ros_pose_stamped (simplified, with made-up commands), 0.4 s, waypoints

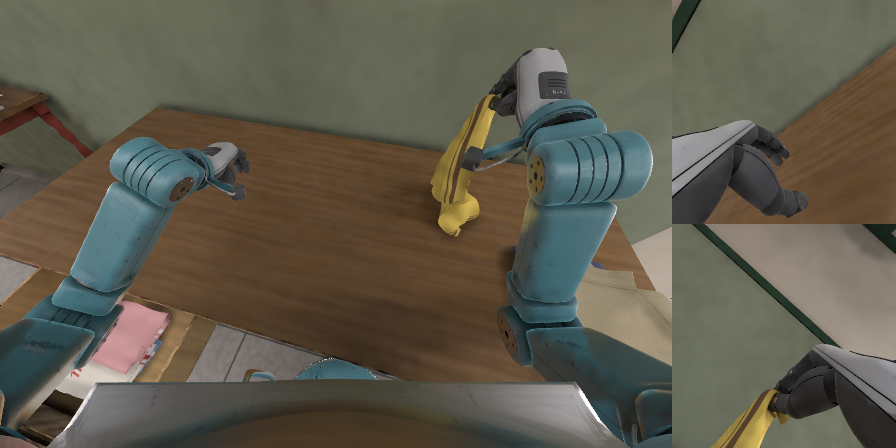R 547 -274 1129, 80 -15 -58, 57 -11 81, 0, tips 17 37 126, 21 51 126, 2 49 124. L 527 216 953, 26 0 -97, -97 0 -26, 50, tips 15 -14 125, 21 -80 125, 5 -80 125. Base. Head 0 55. Camera 155 0 1314, 57 0 -82, 0 -100 0
right_pose: {position: {x: 0.5474, y: -0.2738, z: 1.1293}, orientation: {x: 0.687, y: 0.566, z: 0.291, w: 0.351}}
right_gripper: {position: 0.0000}
right_thumb: {thumb_x: 0.0167, thumb_y: 0.0374, thumb_z: 0.1258}
right_index: {index_x: 0.0213, index_y: 0.0511, index_z: 0.1259}
right_middle: {middle_x: 0.0019, middle_y: 0.0491, middle_z: 0.1244}
left_pose: {position: {x: 0.5275, y: 0.2159, z: 0.9529}, orientation: {x: -0.702, y: 0.700, z: -0.091, w: 0.095}}
left_gripper: {position: 0.0503}
left_thumb: {thumb_x: 0.0147, thumb_y: -0.0144, thumb_z: 0.1247}
left_index: {index_x: 0.0214, index_y: -0.0797, index_z: 0.1249}
left_middle: {middle_x: 0.0045, middle_y: -0.0796, middle_z: 0.1250}
base: {forward: 0.0000, left: 0.0000, turn_left: 0.000}
head: {pan: -0.001, tilt: 0.960}

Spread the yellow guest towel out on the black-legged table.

right_pose: {position: {x: 0.5554, y: -0.2151, z: 1.1531}, orientation: {x: 0.624, y: 0.625, z: 0.334, w: 0.329}}
right_thumb: {thumb_x: 0.0206, thumb_y: 0.0805, thumb_z: 0.1026}
right_index: {index_x: 0.0178, index_y: 0.0227, index_z: 0.1111}
right_middle: {middle_x: 0.0052, middle_y: 0.0383, middle_z: 0.1180}
left_pose: {position: {x: 0.5274, y: 0.2159, z: 0.9529}, orientation: {x: -0.702, y: 0.700, z: -0.091, w: 0.095}}
left_gripper: {position: 0.0508}
left_middle: {middle_x: 0.0045, middle_y: -0.0796, middle_z: 0.1249}
base: {forward: 0.0000, left: -0.0001, turn_left: 0.000}
